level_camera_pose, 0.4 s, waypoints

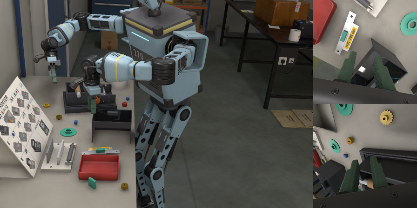R -494 815 1876, 23 81 -54, -21 59 78, 21. L -231 764 1478, 1 100 0, -42 0 91, 32. Base. Camera 959, 3 44 90, 100 -7 0
R376704719523581446479559578021 L442691619501600500458500591032 B500500500

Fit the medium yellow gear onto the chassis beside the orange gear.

R368707721527570434541554574021
